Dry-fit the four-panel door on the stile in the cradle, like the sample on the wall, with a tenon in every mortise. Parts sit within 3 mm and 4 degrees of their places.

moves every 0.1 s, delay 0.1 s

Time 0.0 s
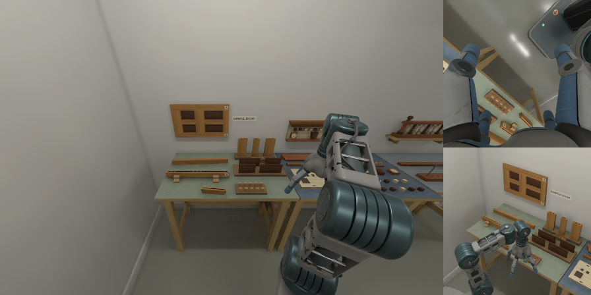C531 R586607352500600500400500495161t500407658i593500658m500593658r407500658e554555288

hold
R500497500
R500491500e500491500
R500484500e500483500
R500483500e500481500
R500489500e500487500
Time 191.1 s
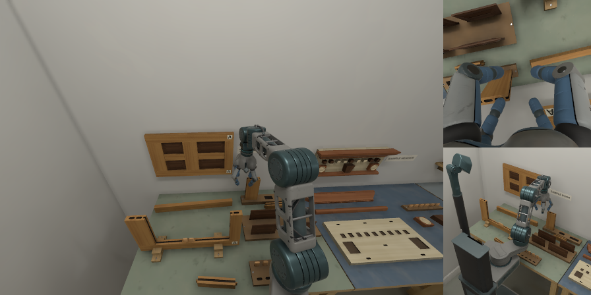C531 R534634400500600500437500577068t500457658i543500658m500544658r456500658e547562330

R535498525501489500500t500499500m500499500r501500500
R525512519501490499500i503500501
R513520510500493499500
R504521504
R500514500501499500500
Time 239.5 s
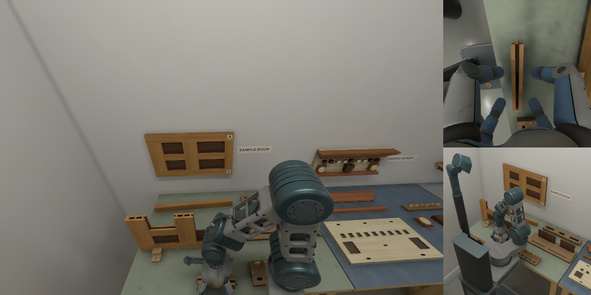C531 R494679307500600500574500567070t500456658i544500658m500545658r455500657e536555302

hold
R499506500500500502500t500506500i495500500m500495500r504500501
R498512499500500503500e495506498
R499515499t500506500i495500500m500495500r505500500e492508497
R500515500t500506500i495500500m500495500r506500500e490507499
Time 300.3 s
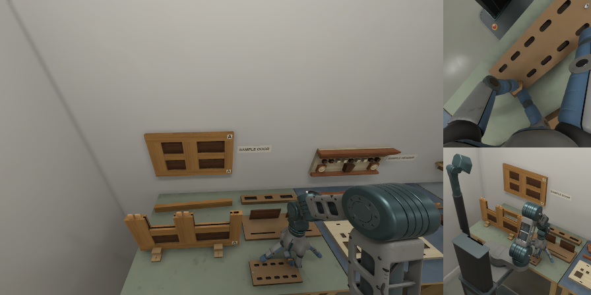C531 R573683324501598480495520598001t500491656i621500641m500511657r378500639e576561295

R499491498t500535470i493500505r507500505
R497482498t500534471i493500505r507500505
R490474497500500500500i493500505r506500504
R481469498502500500500i493500505r506500504
R472463498502500500500t500533472i493500505r506500504
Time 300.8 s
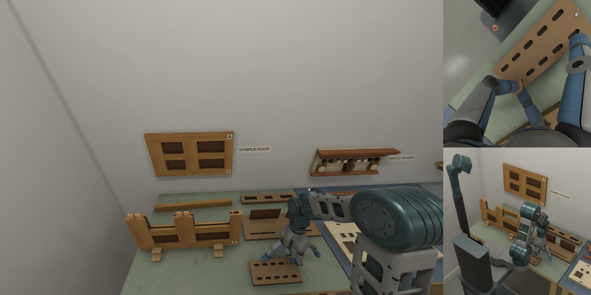C531 R570674323501598481495519598000t500492655i611500648m500511657r388500647e576557286

R466459498503500500500i493500504
R463458498506500501500i493500504r505500503
R463457499508500501500r505500503
R463457502508500501500i495500502r505500503
R463458507507500501500
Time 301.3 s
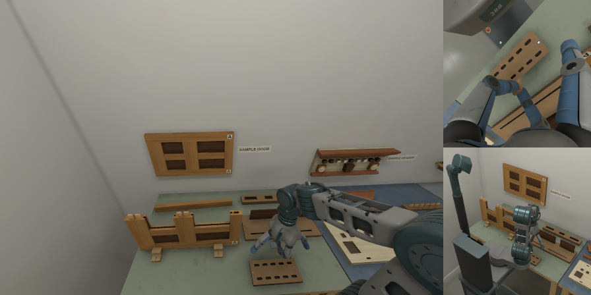C531 R552652323501600492495508600000t500492655i602500654m500511657r395500651e579554270

R463459512506500501500i497500501m500450445r504500503
R463459516504500501500
R464461520502500500500i499500501r505500503
R465462523
R465462525
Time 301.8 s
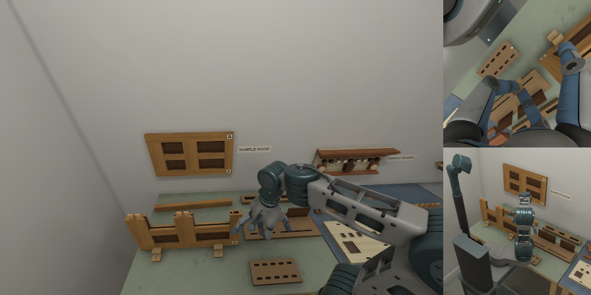C531 R532630330500600500495500600000t500492655i598500655m500511657r400500655e577554277

R465463526
R465466527
R468472525
R479493517
R491514507501500500500
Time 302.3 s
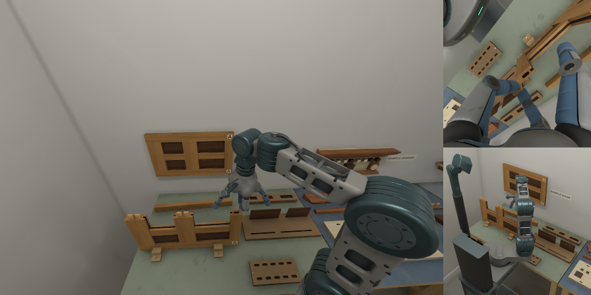C531 R515614343500600500495500600000t500492655i598500656m500511657r402500656e565554292

R498518501503500501500
R500512500504500500500t500533473m500450444
R500507500505500500500
R499506500505500500500
R500504500
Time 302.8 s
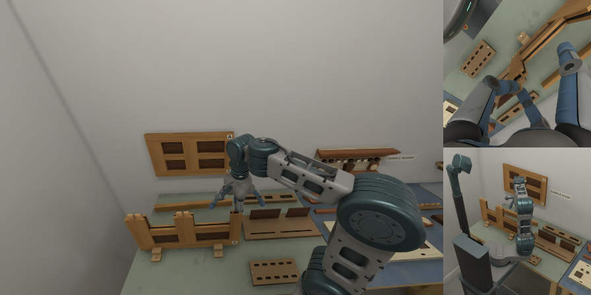C531 R514620344500600505495495600000t500492655i598500656m500511657r402500656e566554290

hold
hold
hold
R500501499
R499503498
R500505498
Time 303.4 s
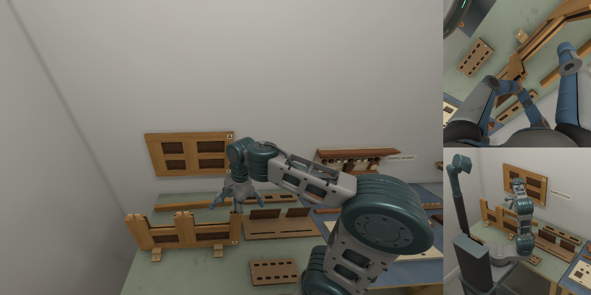C531 R514621344500600507495493600000t500492655i598500656m500511657r402500656e566554290

R500507499t500532474m500449443
R500508500499500500500
R500508500
R501512500
R501514500
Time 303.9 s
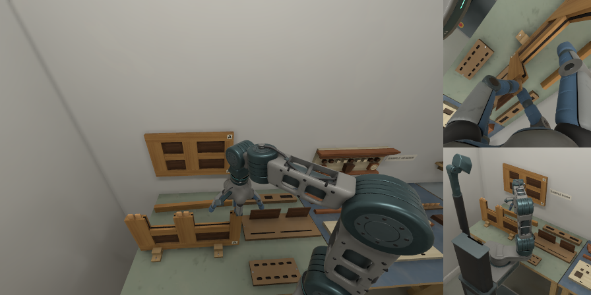C531 R514624343500600507495493600000t500492655i598500656m500511657r402500656e566554290

R501517499
R501520499t500534471m500450446
R501521500e496504500
R502520500
R502517498
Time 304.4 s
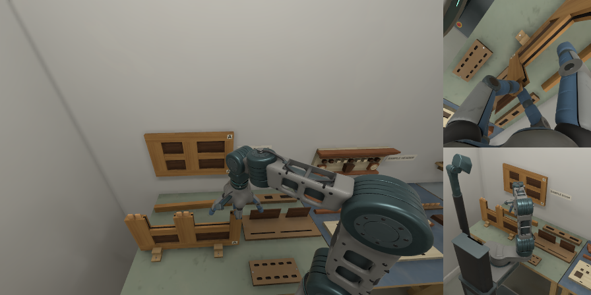C531 R514628344500600507495493600000t500493654i598500656m500512657r402500656e565555290

hold
R502517500
hold
R501516500t500526481m500457464
R501509500t500509495m500483491
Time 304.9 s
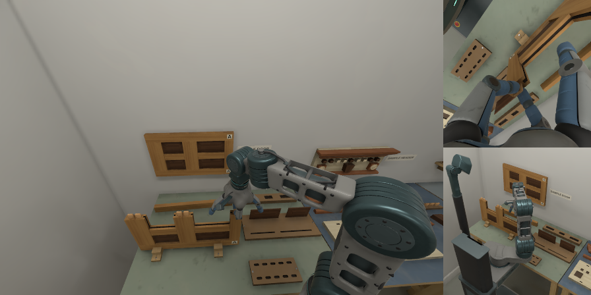C531 R514628344499600508495492600000t500493654i598500656m500512657r402500656e566555290

R500502500t500499500m500501500
R500500500t500497500m500503500
Rt500495500m500504499
Rt500486501i513500493m500510499r487500493
R500499501t500485502i515500491m500511499r485500491
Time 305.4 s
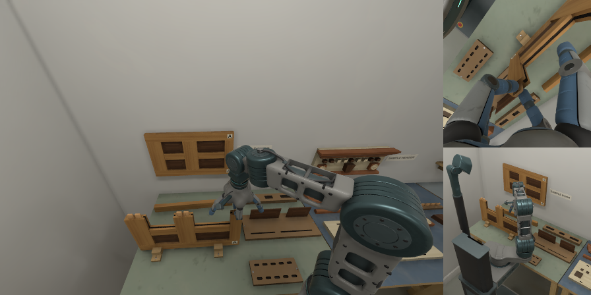C531 R514628343500600506495494600009t500489654i598500656m500517657r402500656e565554290

R500492501t500489502i515500491m500507500r485500491
R500485500t500496502i512500491m500502501r486500490
R500479500t500499501i512500491r488500491
R500478500i510500492r490500492
R499486500
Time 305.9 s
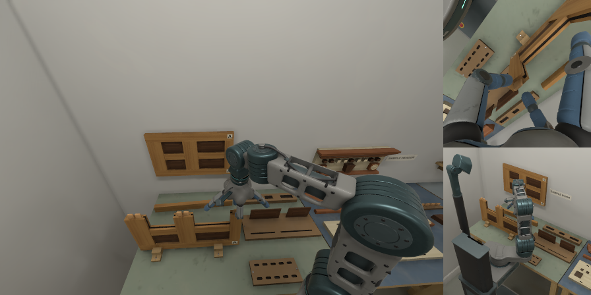C531 R514620343500600506495494600030t500476657i621500641m500525658r379500641e566554290

R499495500
hold
Ri501500499
Rt500499500
Rt500490504i497500503m500510503r504500503
Rt500468507i487500510m500532506r513500510
